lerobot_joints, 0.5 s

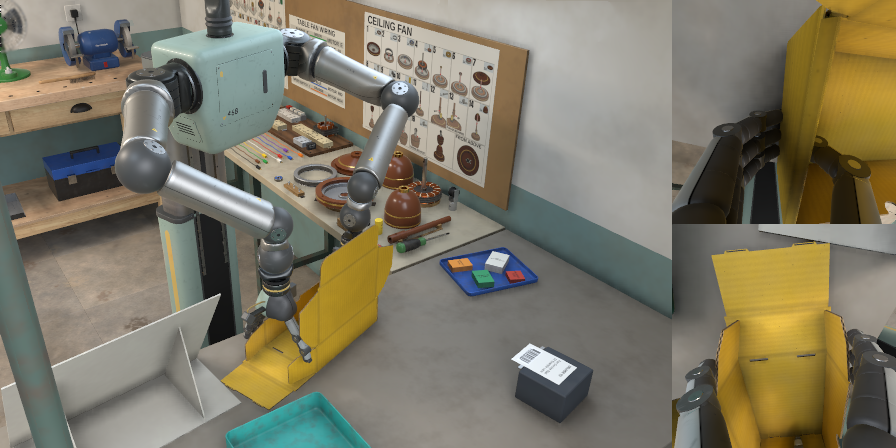R joints 89 47 -122 102 -58 -6 -36, 465 -284 869, -3 0 -100, -100 1 3, 126, tips 0 -85 139, 23 76 145, 0 80 143, -23 83 142. L joints 79 11 -118 90 -52 -9 -102, 453 -9 826, 0 -14 -99, 1 -99 14, 15, tips 0 23 144, 23 -10 146, 0 -10 145, -23 -10 145. Torso joints 842. Base. Camera 1298 -1147 1834, -53 69 -48, 79 61 0
{"right_j1.pos": 88.8, "right_j2.pos": 46.9, "right_j3.pos": -122.4, "right_j4.pos": 102.3, "right_j5.pos": -58.1, "right_j6.pos": -6.4, "right_j7.pos": -35.9, "right_grip.pos": 100, "right_thumb_x.pos": 0.0, "right_thumb_y.pos": -84.7, "right_thumb_z.pos": 139.4, "right_index_x.pos": 23.0, "right_index_y.pos": 76.5, "right_index_z.pos": 145.4, "right_middle_x.pos": 0.0, "right_middle_y.pos": 80.0, "right_middle_z.pos": 143.4, "right_ring_x.pos": -23.0, "right_ring_y.pos": 82.8, "right_ring_z.pos": 141.5, "left_j1.pos": 79.0, "left_j2.pos": 11.2, "left_j3.pos": -117.7, "left_j4.pos": 89.7, "left_j5.pos": -51.9, "left_j6.pos": -9.1, "left_j7.pos": -102.4, "left_grip.pos": 12, "left_thumb_x.pos": 0.0, "left_thumb_y.pos": 22.6, "left_thumb_z.pos": 143.6, "left_index_x.pos": 23.0, "left_index_y.pos": -9.9, "left_index_z.pos": 146.1, "left_middle_x.pos": 0.0, "left_middle_y.pos": -10.1, "left_middle_z.pos": 145.2, "left_ring_x.pos": -23.0, "left_ring_y.pos": -10.3, "left_ring_z.pos": 145.3, "t1.pos": 841.9, "forward.pos": 0.0, "left.pos": 0.0, "turn_left.pos": 0.0}

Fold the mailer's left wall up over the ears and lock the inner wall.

{"right_j1.pos": 88.8, "right_j2.pos": 46.8, "right_j3.pos": -122.4, "right_j4.pos": 102.4, "right_j5.pos": -58.1, "right_j6.pos": -6.4, "right_j7.pos": -35.9, "right_grip.pos": 100, "right_thumb_x.pos": 0.0, "right_thumb_y.pos": -83.5, "right_thumb_z.pos": 140.1, "right_index_x.pos": 23.0, "right_index_y.pos": 77.0, "right_index_z.pos": 145.6, "right_middle_x.pos": 0.0, "right_middle_y.pos": 79.7, "right_middle_z.pos": 143.4, "right_ring_x.pos": -23.0, "right_ring_y.pos": 81.8, "right_ring_z.pos": 142.0, "left_j1.pos": 78.9, "left_j2.pos": 11.3, "left_j3.pos": -117.7, "left_j4.pos": 89.6, "left_j5.pos": -51.8, "left_j6.pos": -8.9, "left_j7.pos": -102.6, "left_grip.pos": 0, "left_thumb_x.pos": 0.0, "left_thumb_y.pos": 1.6, "left_thumb_z.pos": 136.1, "left_index_x.pos": 23.0, "left_index_y.pos": 3.2, "left_index_z.pos": 140.9, "left_middle_x.pos": 0.0, "left_middle_y.pos": 1.6, "left_middle_z.pos": 141.0, "left_ring_x.pos": -23.0, "left_ring_y.pos": 2.4, "left_ring_z.pos": 141.2, "t1.pos": 841.8, "forward.pos": 0.0, "left.pos": 0.0, "turn_left.pos": 0.0}
